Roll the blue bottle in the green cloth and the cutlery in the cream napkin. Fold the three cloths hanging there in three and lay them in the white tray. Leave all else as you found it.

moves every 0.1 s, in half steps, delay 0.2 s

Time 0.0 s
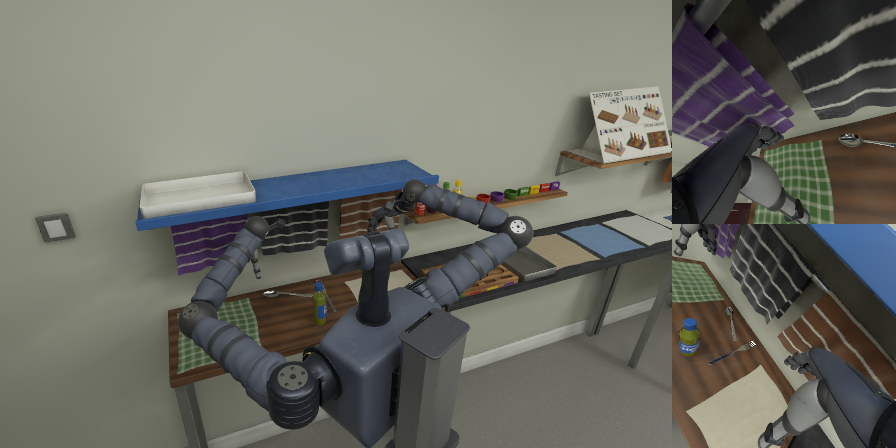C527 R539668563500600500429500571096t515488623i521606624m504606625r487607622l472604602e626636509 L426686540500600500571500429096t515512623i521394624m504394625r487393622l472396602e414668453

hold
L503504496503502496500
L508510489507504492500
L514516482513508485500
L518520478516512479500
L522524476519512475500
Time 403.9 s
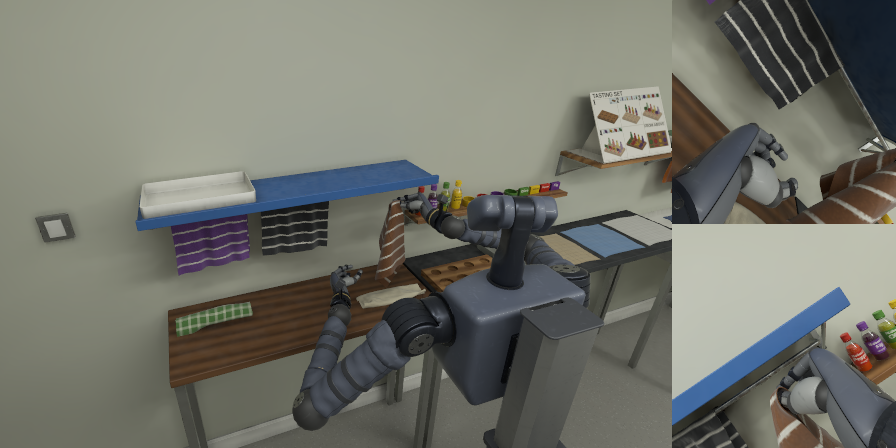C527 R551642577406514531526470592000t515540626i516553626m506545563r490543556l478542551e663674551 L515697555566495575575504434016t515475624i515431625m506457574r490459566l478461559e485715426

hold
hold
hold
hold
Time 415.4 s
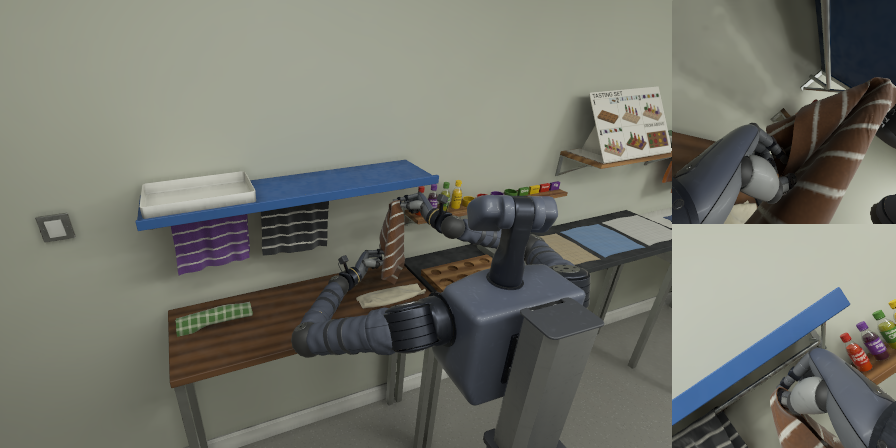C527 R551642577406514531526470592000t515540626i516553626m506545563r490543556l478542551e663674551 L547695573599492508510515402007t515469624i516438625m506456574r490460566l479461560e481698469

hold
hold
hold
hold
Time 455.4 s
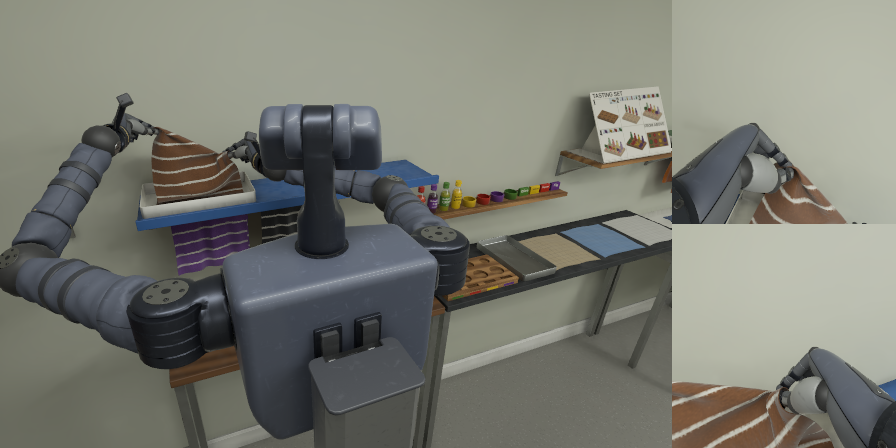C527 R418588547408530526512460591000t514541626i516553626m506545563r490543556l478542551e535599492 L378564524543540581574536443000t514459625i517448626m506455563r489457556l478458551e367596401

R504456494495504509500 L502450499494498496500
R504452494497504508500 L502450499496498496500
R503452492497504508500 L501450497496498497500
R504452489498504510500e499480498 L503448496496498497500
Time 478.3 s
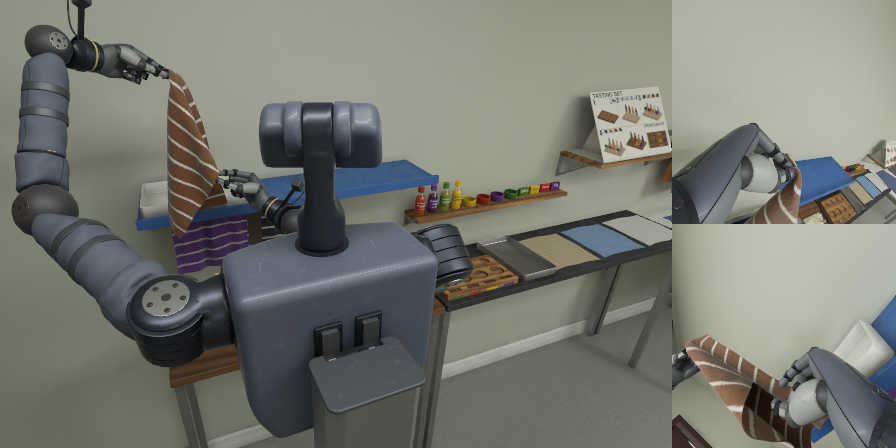C527 R428590499409465477484479597009t515530624i515564625m506543574r490540566l479539560e541654469 L404526496582548532528514405000t514459624i517448626m506455563r489457556l478458551e376573411

R516520519506510477500t500498500
R513520518506510477500t500498500i500502500
R510516515506508481500
R505510511503504487500
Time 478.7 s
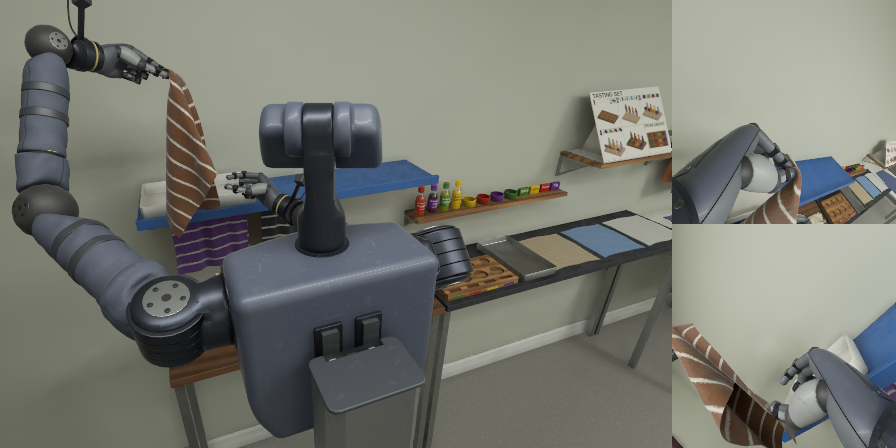C527 R432594502403483483488477596014t515526624i515567625m506544574r490540566l479539560e552646476 L404526496582548532528514405000t514459624i517448626m506455563r489457556l478458551e377573411

R502504504501502493500
R500502500
hold
hold
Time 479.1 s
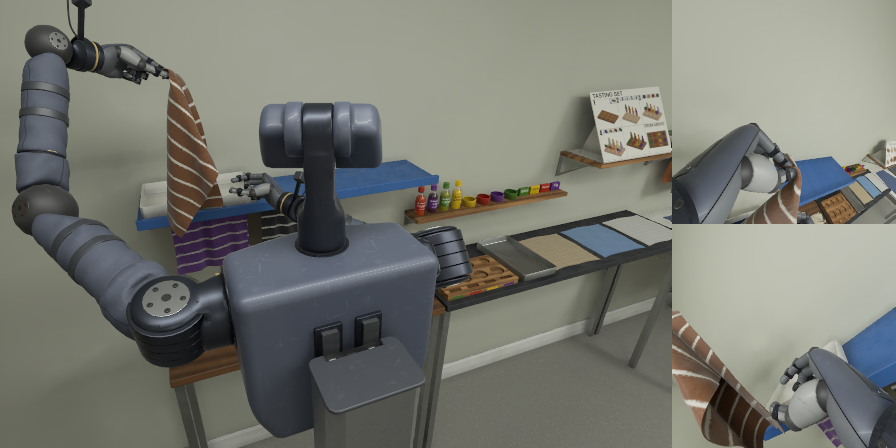C527 R434598505401495488489475596016t515525624i516569625m506544574r490540566l479539560e556640479 L404526496582548532529514405000t514459624i517448626m506455563r489457556l478458551e377573411

hold
hold
hold
hold
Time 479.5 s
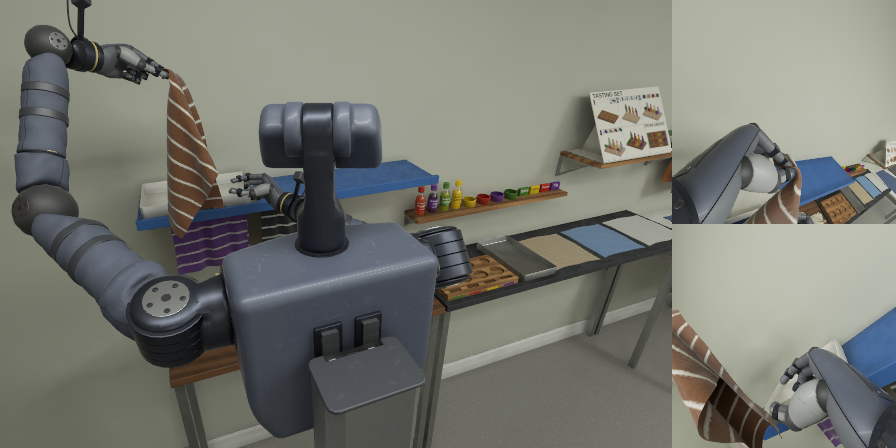C527 R434598505401496488489475596016t515525624i516569625m506544574r490540566l479539560e556640479 L404526496582548532529514405000t514459624i517448626m506455563r489457556l478458551e377573411

hold
hold
hold
hold
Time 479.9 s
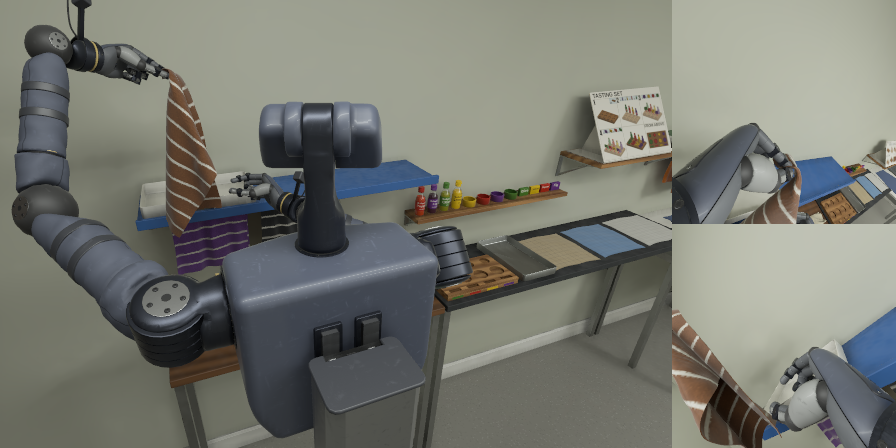C527 R434598505401496488489475596016t515525624i516569625m506544574r490540566l479539560e556640479 L404526496582548532529514405000t514459624i517448626m506455563r489457556l478458551e377573411

hold
hold
hold
hold
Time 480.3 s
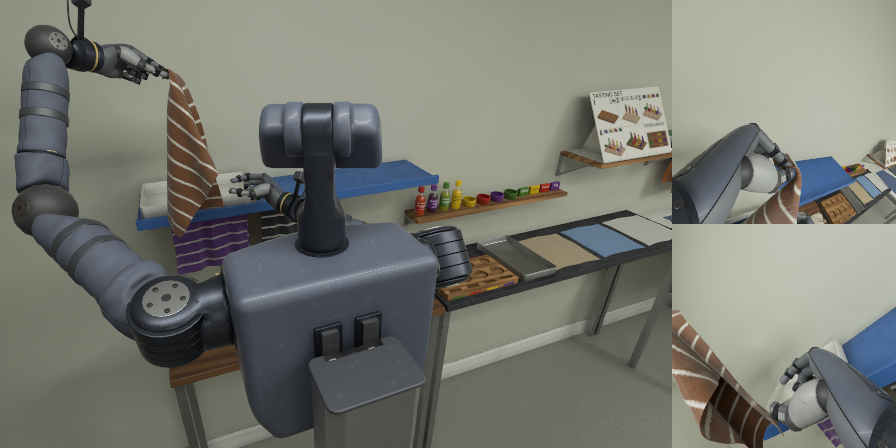C527 R434598505401496488489475596016t515525624i516569625m506544574r490540566l479539560e556640479 L404526496582548532529514405000t514459624i517448626m506455563r489457556l478458551e377573411

hold
hold
R500502496500502500500
R497506490499504498500
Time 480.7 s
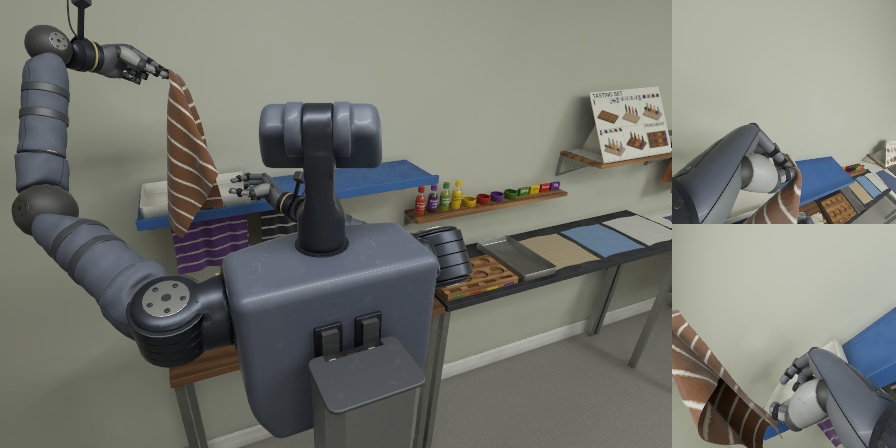C527 R434598505401496488489475596016t515525624i516569625m506544574r490540566l479539560e556640479 L404526496582548532529514405000t514459624i517448626m506455563r489457556l478458551e377573411

R495510485497506499500
R491514482496510497500
R488514481496510497500
R486512480498510496500
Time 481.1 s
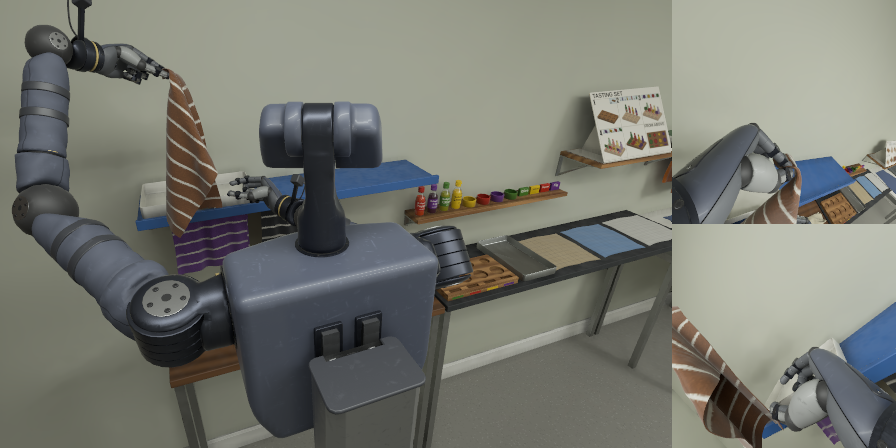C527 R433599504401496490492476597016t515525624i516569625m506544574r490540566l479539560e554642478 L404526496582548532528514405000t514459624i517448626m506455563r489457556l478458551e377573411

R484512486497512495500
R483508488496510496500t500501500e471508494
R479506490497506499500i499500500e474504497
R479506495
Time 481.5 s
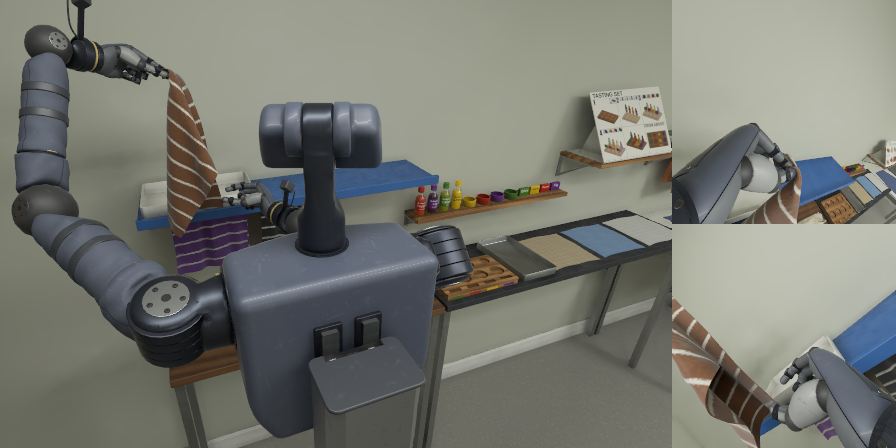C527 R430603500400499500500479598016t515525624i516569625m506544574r490540566l479539560e549647476 L404526496582548532529514405000t514459624i517448626m506455563r489457556l478458551e377573411

R477504498t500505499i500496499m500500499r500500499l500500499
R477502498t500503500i500497500m500500499r499500500l501500500
R477500498t500503500r500500499
R478500500t500505499i500495499m500500498r500500498l500500498
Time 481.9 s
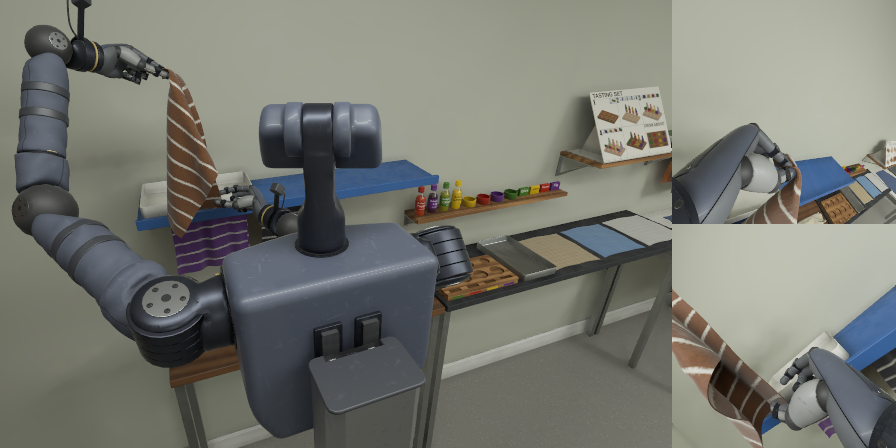C527 R425604499400499502502480598012t515528624i515567625m506543574r490540566l479539559e543648475 L404526496582548532529514405000t514459624i517448626m506455563r489457556l478458551e377573411

R482500500t499500500i500499500m500500501r501500500l499500500
R488500499t500504499i500496499m500501500r500500499l500500499
Rt500498501i500501501m500500502r500500501l500500501
Rt500502500i500498500m500500501l501500500
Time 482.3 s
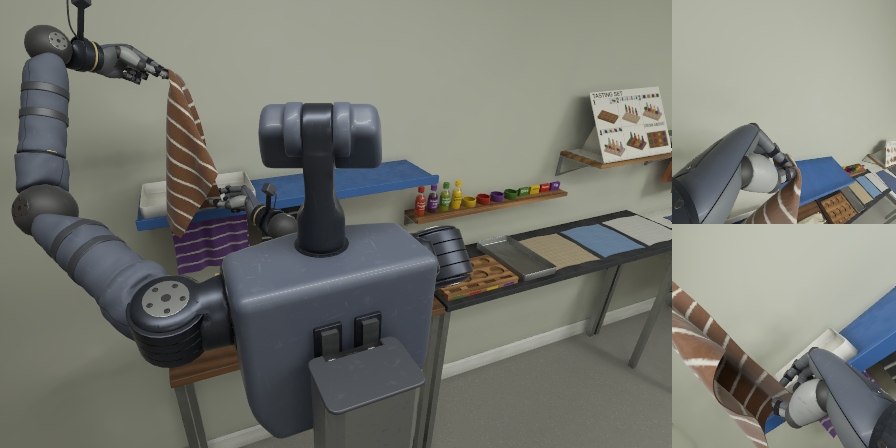C527 R420604499400499502502479598007t515531624i515564625m506543573r490540565l478539558e538648474 L404526496582548532529514405000t514459624i517448626m506455563r489457556l478458551e377573411

Rt500498501i500502501r500500501l500500501
Ri500501500
Rt500502500i500497500
R500500500499500498500t500504499i500496499
Rt500504500i500497500
Rt500504500i500496500
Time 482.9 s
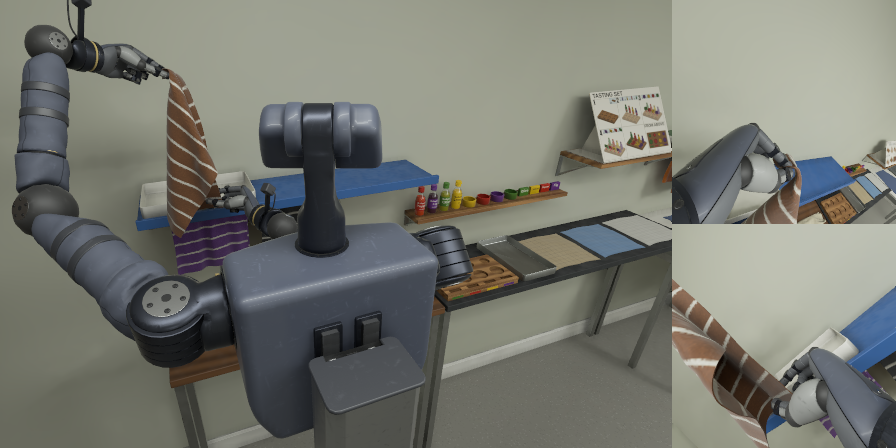C527 R420604499400499502502480598007t515531624i515563625m506543574r490540566l478539560e538648474 L404526496582548532529514405000t514459624i517448626m506455563r489457556l478458551e377573411

hold
Rt500501500i500499500
Rt501506498i501495498m500500498r500500499l501500499
Rt500501500i500499500m499500500r499500500l501500500
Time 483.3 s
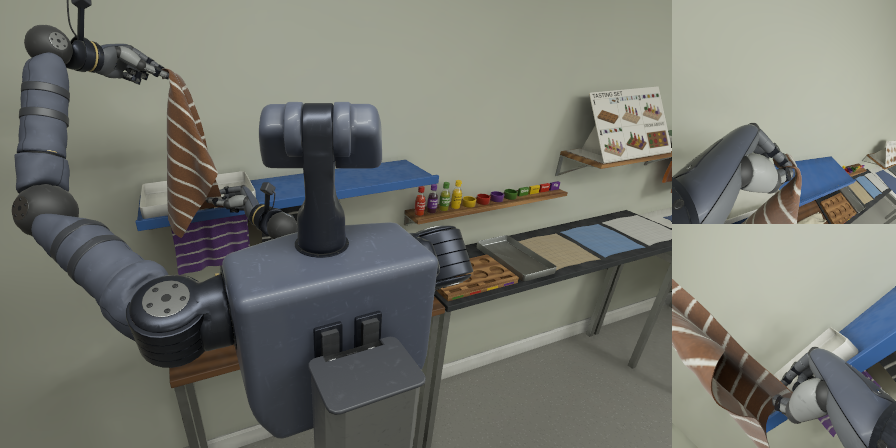C527 R420604499400500502502480598000t515536624i516559625m506543574r490540566l478539560e538647474 L404526496582548532529514405000t514459624i517448626m506455563r489457556l478458551e377573411

Rt500505499i501495499m500500498r500500498l500500499
Rt499501501i500499501m500500501r500500501l500500501
Rt499502501i500498501
Rt500502501i500498501
Rt500504500i500496500
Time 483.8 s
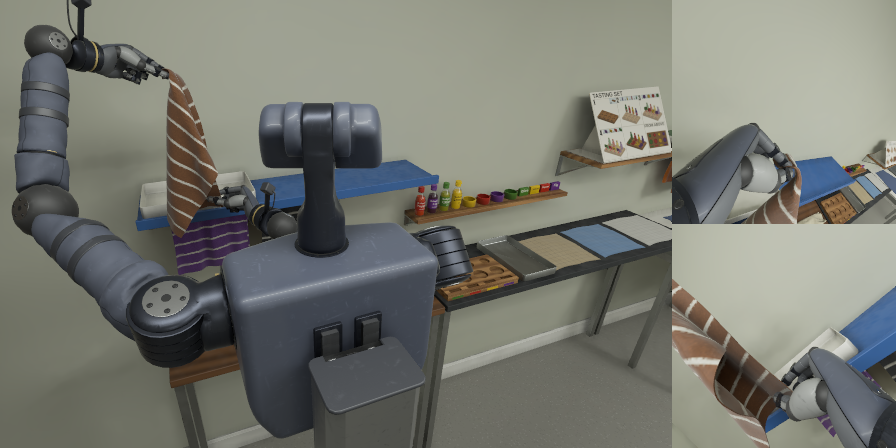C527 R420604499400500502502480598000t515539624i516555625m506543573r490540565l479539559e538647474 L404526496582548532529514405000t514459624i517448626m506455563r489457556l478458551e377573411

Rt500506500i501494499
Rt500507499i501493498
Rt500508499i501493498
Rt500506498i501493498l500500499
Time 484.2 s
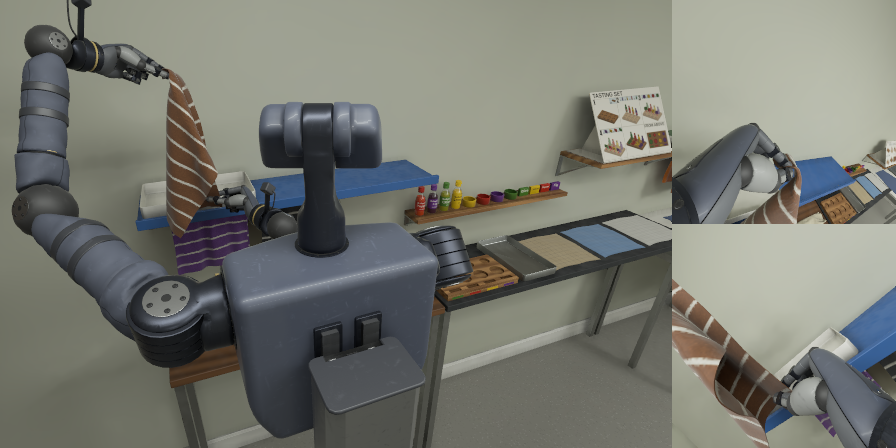C527 R420604499400500502502480598000t515540626i516555626m506543574r490540566l479539560e538647474 L404526496582548532529514405000t514459624i517448626m506455563r489457556l478458551e377573411

Rt501510496i502489496m500500498r500500498l500500498
Rt501514495i502485495m500500497r500500497l501500497
Rt501514496m500500497r500500497
Rm500500497r500500497l501501497
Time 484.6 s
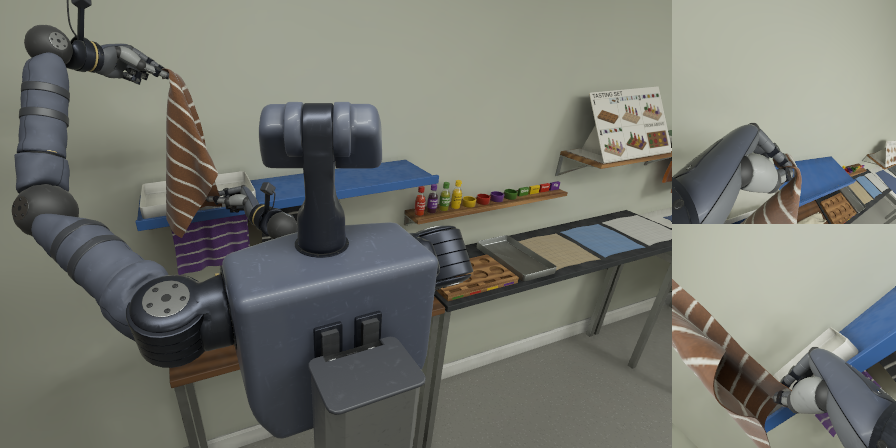C527 R420604499400500502502480598000t515540626i516554626m506544573r490540565l478539559e538647474 L404526496582548532529514405000t514459624i517448626m506455563r489457556l478458551e377573411

Rm500500497r500500497
Rm500500497r500500497l500500498
Rm500500497r500500497l500500498
Rm500500497l500500498
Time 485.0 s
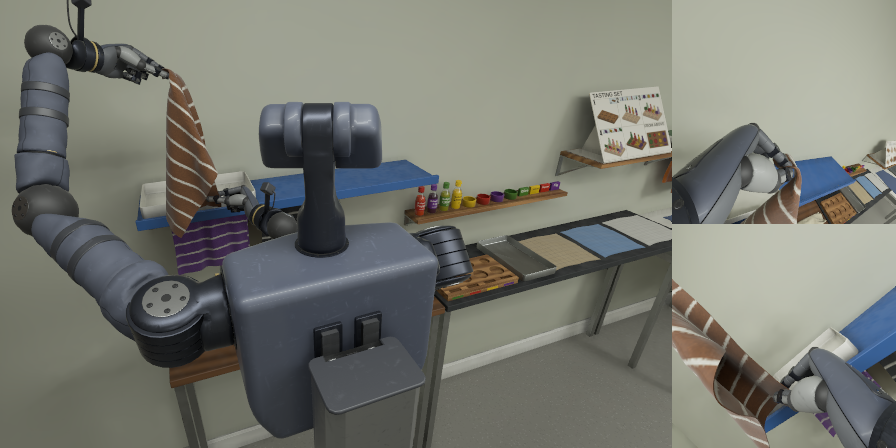C527 R420604499400500502502480598000t515541626i516554626m506544569r490540561l479540555e538647474 L404526496582548532529514405000t514459624i517448626m506455563r489457556l478458551e377573411

Rm500500497r500501497l500501498
Rm500500497l500501498
R503500501l500501498 L500502500
R512504505499500498500m500501498r500501498 L503506501
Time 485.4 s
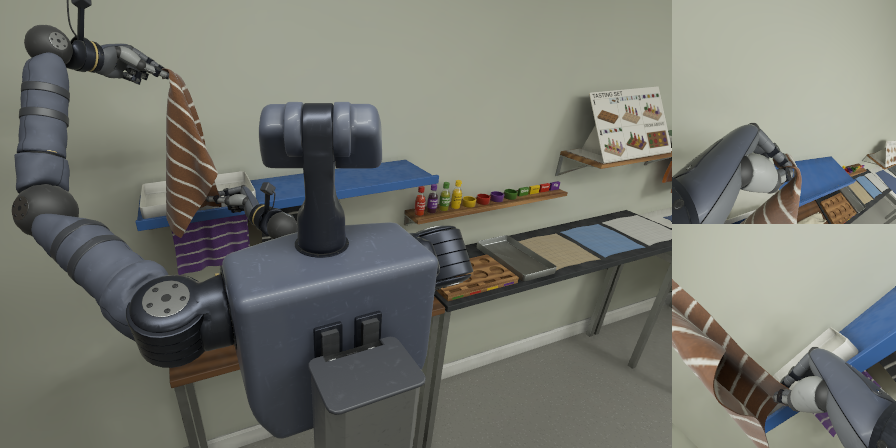C527 R420604499400500502502480598000t515541626i516554626m506544565r490541558l479540553e538647474 L404526496582548532529514405000t514459624i517448626m506455563r489457556l478458551e377573411

R522508514l500501499 L505512502
R534510519500502496500m500501499r499501499e538494510 L508518503500498500500
R545512523502502495500r499502499e548490512 L512522501
R548512525502502495500e553490507 L513524503501498502500
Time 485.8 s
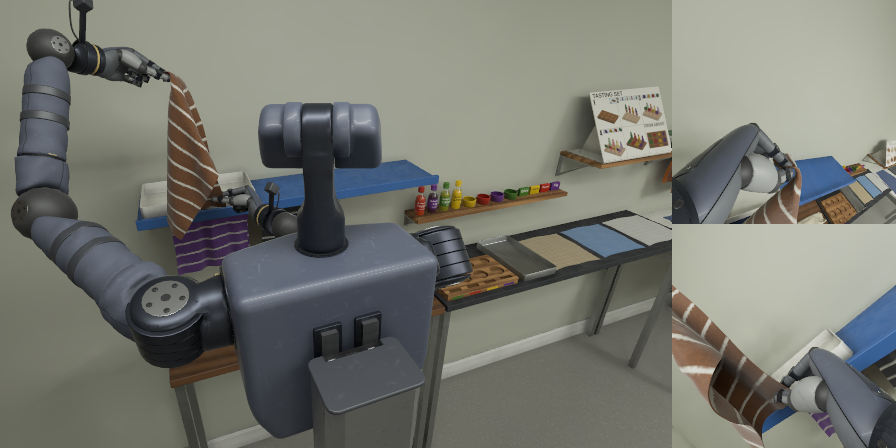C527 R423605501400501502502480598000t515541626i516554626m506545563r490542556l478542551e540647475 L404528497582548532529514405000t514459624i517448626m506455563r489457556l478458551e376574411

R548512525500502496500e552490506 L511524504
R547510524502502495500e552488506 L511526504
R547510524502502495500e553488503 L512528501500498500500
R547508524502502495500e553486503 L512528501
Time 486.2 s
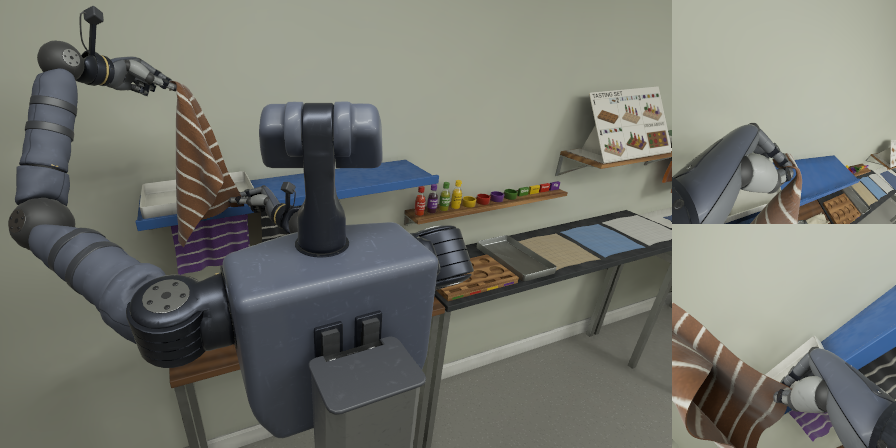C527 R434608506400505504503479598000t515541626i516554626m506545563r490543556l478542551e551645476 L407534497581549533530515406000t514459624i517448626m506455563r489457556l478458551e374578410

R549506523501502493500e553482503 L511528504
R551502522501502493500e552480501 L512528505501498502500
R551500522502504495500e554478500 L513528503
R552498519502504495500 L513530503
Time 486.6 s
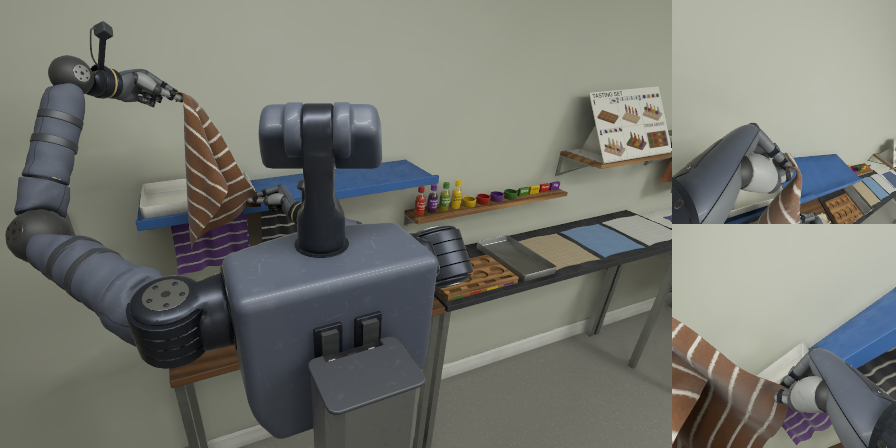C527 R444610511401510506503478598000t515541626i516554626m506545563r490543556l478542551e563642477 L409540498580549534531515406000t514459624i517448626m506455563r489457556l478458551e372583408

R552498519501502493500 L513530503502498499500
R550496520501502493500 L513530503
R550496520502502495500 L513530503501498502500
R551496517502502495500 L513532503
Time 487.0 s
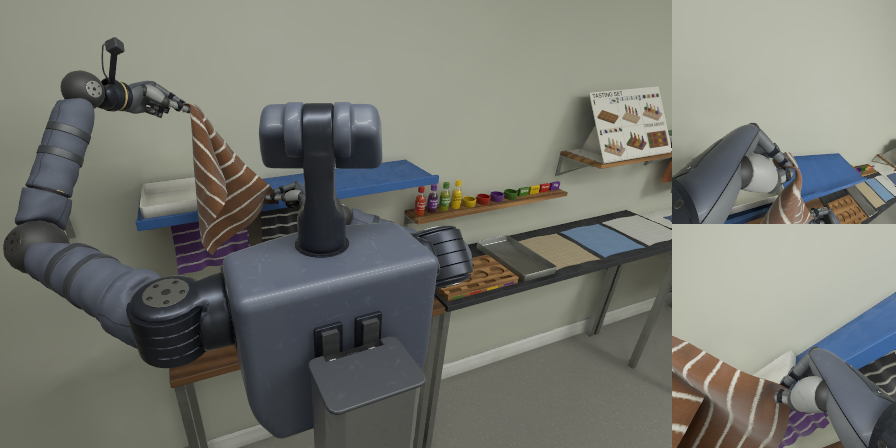C527 R456610516401515508504477597000t515541626i516554626m506545563r490543556l478542551e575637477 L412547499579549536533516407000t514459624i517448626m506455563r489457556l478458551e370588407

R551498517501502493500e552462492 L513534505501498502500
R552496519501504493500 L515532504
R552494519501504493500 L515534504e494514487
R552492519501502493500 L513536505500498500500
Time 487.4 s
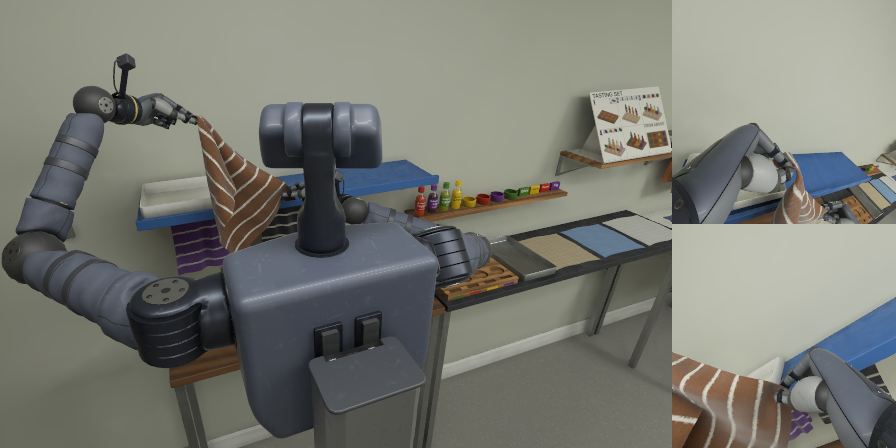C527 R467609520402520510505476597000t515541626i516554626m506545563r490543556l478542551e586630475 L414554500578549538534517407000t514459624i517448626m506455563r489457556l478458551e369592405

R550490520501502493500 L513536503501496502500
R549486518503504492500 L515538504
R549482518503504492500 L515538504503498501500
R546480517501502493500 L516538505
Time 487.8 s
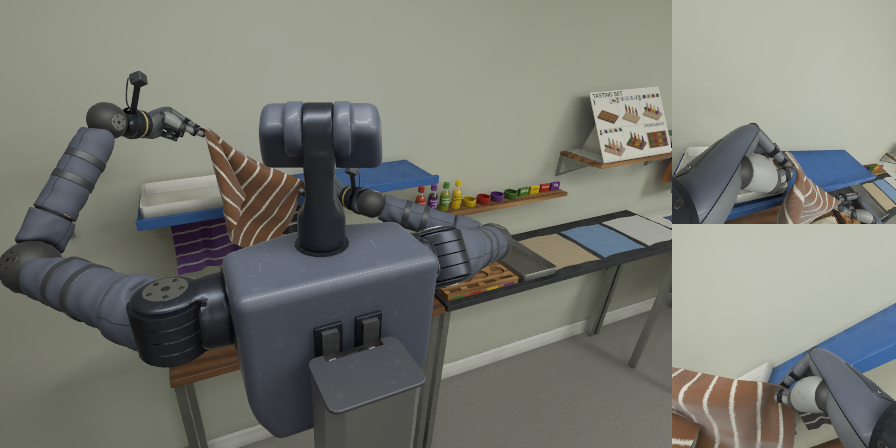C527 R478608524404525512506475597000t515541626i516554626m506545563r490543556l478542551e596622472 L418562501577550539535518408000t514459624i517448626m506455563r489457556l478458551e368596403

R546478517500504491500 L516542505500498500500
R546476517502504490500 L518544505501496502500
R544472516502504490500 L520546504
R543470515504504489500 L521550505501498502500
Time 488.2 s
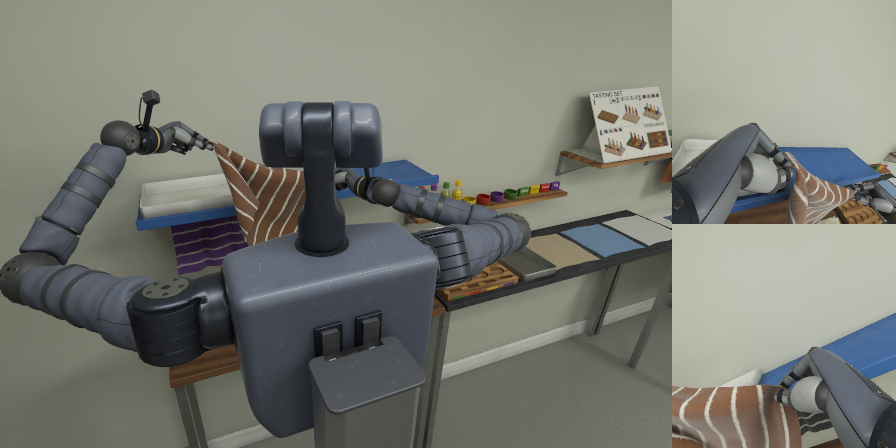C527 R489603528406531516507473596000t515541626i516554626m506545563r490543556l478542551e604614468 L421571502576550541537519409000t514459624i517448626m506455563r489457556l478458551e367601401

R540468514503504487500 L521550505501498502500
R536466514501504488500 L521550505503496501500
R530466512502504490500 L519550506
R521472507 L515538504500498500500
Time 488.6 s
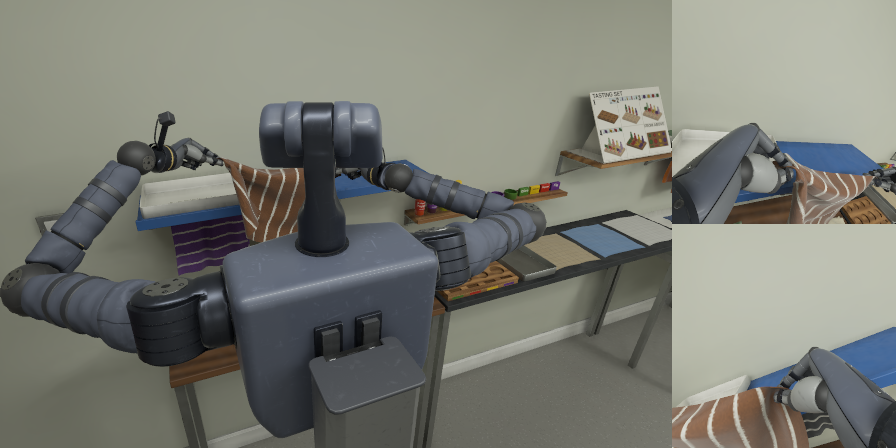C527 R498597532409538519508471595000t515541626i516554626m506545563r490543556l478542551e609606464 L426582503575550543538521410000t514459624i517448626m506455563r489457556l478458551e367606400

R513482505500502496500 L510524502
R508492503
L501504502
L500500500
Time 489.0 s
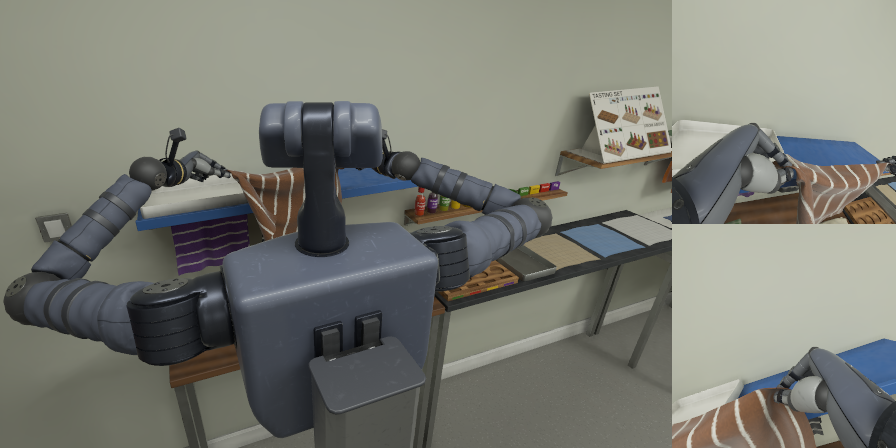C527 R502592533412542521508470595000t515541626i516554626m506545563r490543556l478542551e611602463 L428589504574550545540521411000t514459624i517448626m506455563r489457556l478458551e368610399

R497500499
hold
hold
hold
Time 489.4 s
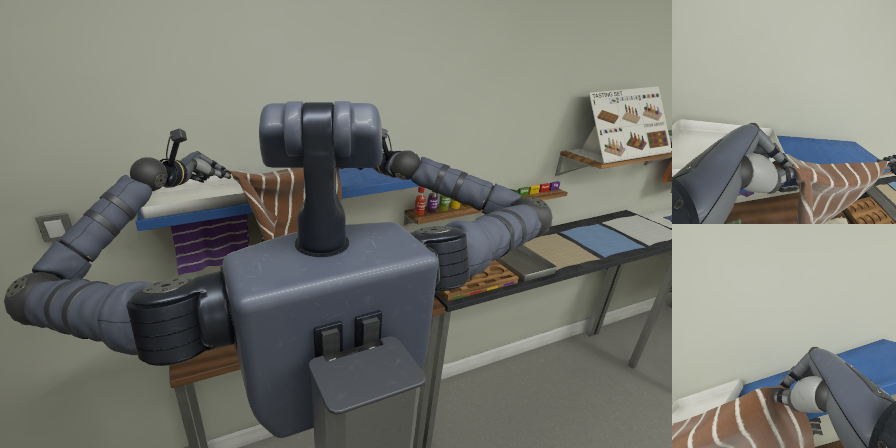C527 R502592533412542521508470595000t515541626i516554626m506545563r490543556l478542551e611602463 L429589504574550545540521411000t514459624i517448626m506455563r489457556l478458551e368610399

hold
hold
hold
hold
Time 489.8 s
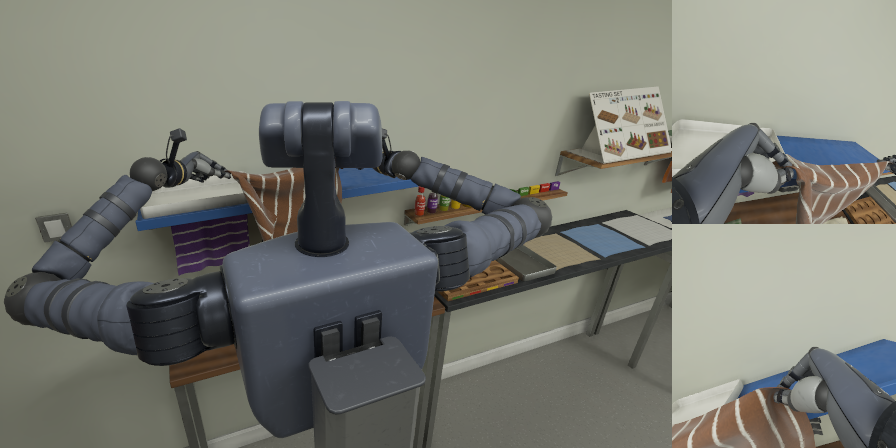C527 R502592533412542521508470595000t515541626i516554626m506545563r490543556l478542551e611602463 L428589504574550545540521411000t514459624i517448626m506455563r489457556l478458551e368610399

hold
hold
hold
hold
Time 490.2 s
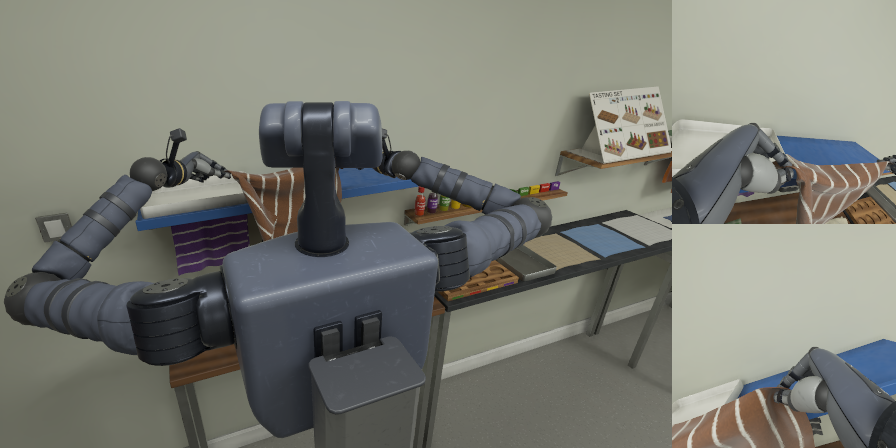C527 R502592533412542521508470595000t515541626i516554626m506545563r490543556l478542551e611602463 L428589504574550545540521411000t514459624i517448626m506455563r489457556l478458551e368610399

hold
hold
hold
hold
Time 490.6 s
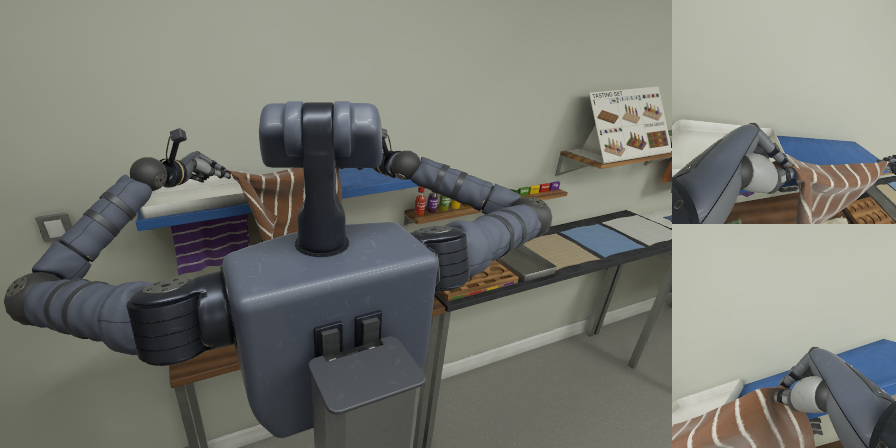C527 R502592533412542521508470595000t515541626i516554626m506545563r490543556l478542551e611602463 L428589504574550545540521411000t514459624i517448626m506455563r489457556l478458551e368610399

hold
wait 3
R500484500502500499500 L500486500
R500468500 L497472499e497478504
R498452501e494484510 L495458498e500474509
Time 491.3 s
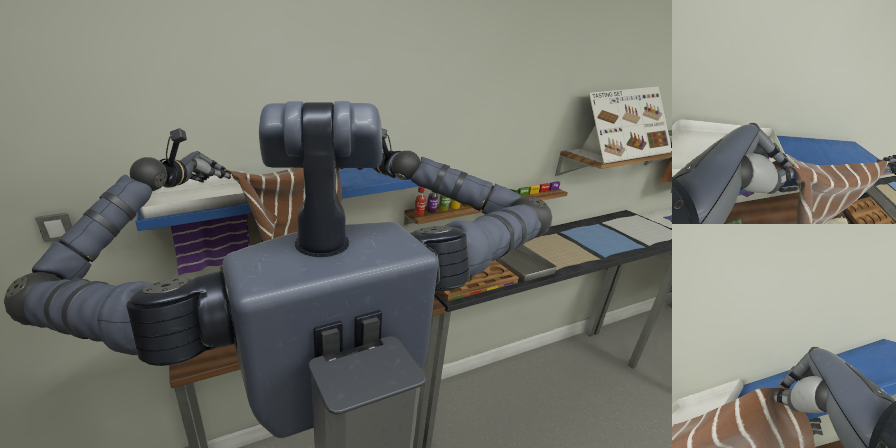C527 R502592533412542521508470595000t515541626i516554626m506545563r490543556l478542551e611602463 L428589504574550545540521411000t514459624i517448626m506455563r489457556l478458551e368610399

R496442502 L495448498e502476513
R493438504 L496444497e503472514
R490440503 L496444497
R487440506 L495444498
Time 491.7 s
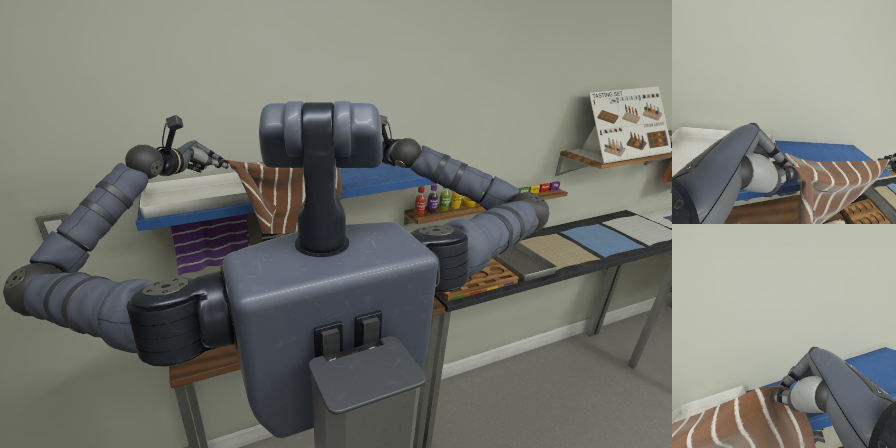C527 R502582534412542521508469595000t515541626i516554626m506545563r490543556l478542551e609599465 L428581504574550545540521411000t514459624i517448626m506455563r489457556l478458551e368606401

R485440510503500501500 L495446498
R480442514 L495448498
R474448520501500502500 L494454496
R467458528502500504500 L494462496
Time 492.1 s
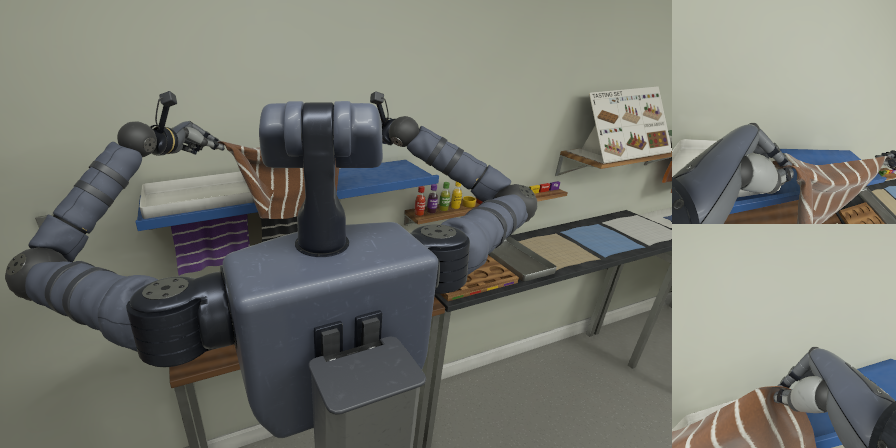C527 R499569535412542521508469595000t515541626i516554626m506545563r490543556l478542551e604596471 L427568504574550545540521411000t514459624i517448626m506455563r489457556l478458551e369599404

R464468536e459484529 L497470495
R462474541502500504500 L497478495
R460478542502500504500 L499480494
R460482542502500504500 L499484494
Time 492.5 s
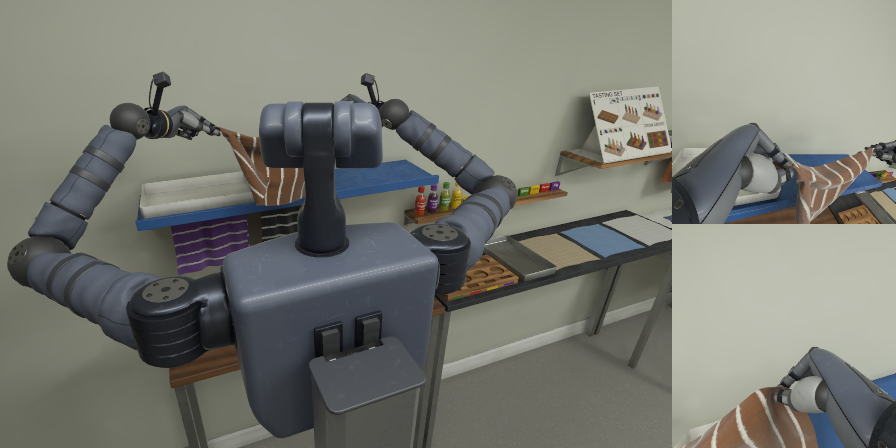C527 R493560541411541521508468594000t515541626i516554626m506545563r490543556l478542551e594593478 L426560503574550545540521411000t514459624i517448626m506455563r489457556l478458551e370595406

R459484543 L498486492
R459486543502500504500 L498488492
R458488541 L498488492
R455488540504500503500 L498490492
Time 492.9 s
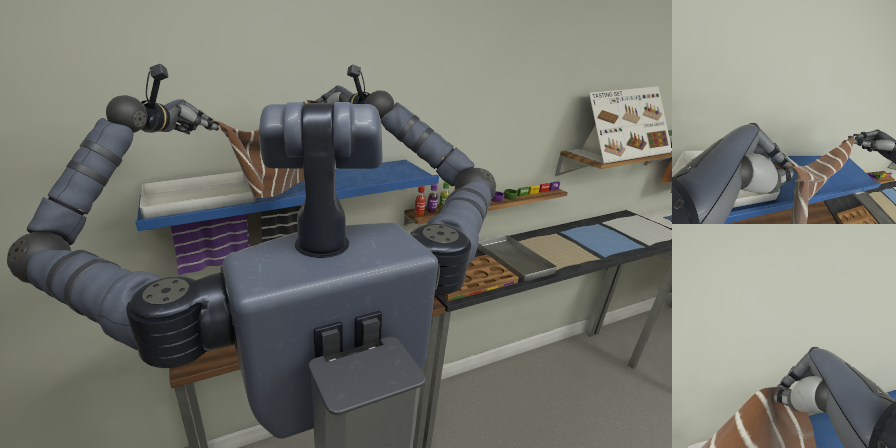C527 R485556550410539521508467594000t515541626i516554626m506545563r490543556l478542551e583591484 L426557502574550545540521411000t514459624i517448626m506455563r489457556l478458551e370593407

R452490539 L500492491
R451494535501500502500 L500496491
R448496530e447488510 L498498492
R444500523501502502500e449488510 L497498490e496496488
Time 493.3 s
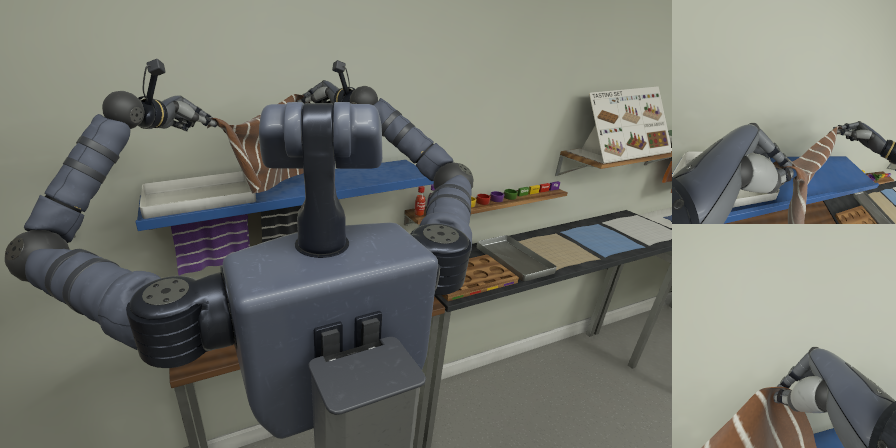C527 R474553560410537521508466594000t515541626i516554626m506545563r490543556l478542551e571589489 L425554500574550545540521411000t514459624i517448626m506455563r489457556l478458551e370592406

R441500516 L499498489
R439500512 L499498489
R444500509 L499500489
R467500505
